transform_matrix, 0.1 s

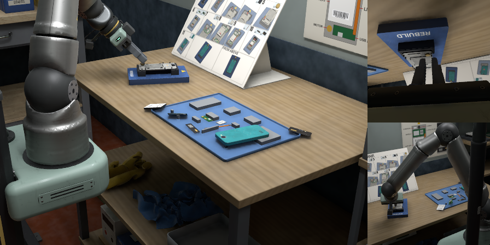R 426 291 63, 62 -27 -74, 41 91 1, 11. Camera -277 -1045 531, 49 77 -42, 84 -54 0
matrix: -0.668 0.412 0.619 0.426 0.309 0.911 -0.274 0.291 -0.677 0.008 -0.736 0.063; gripper: 0.011

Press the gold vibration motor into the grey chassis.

matrix: -0.668 0.412 0.619 0.426 0.308 0.911 -0.274 0.291 -0.677 0.008 -0.736 0.063; gripper: 0.008
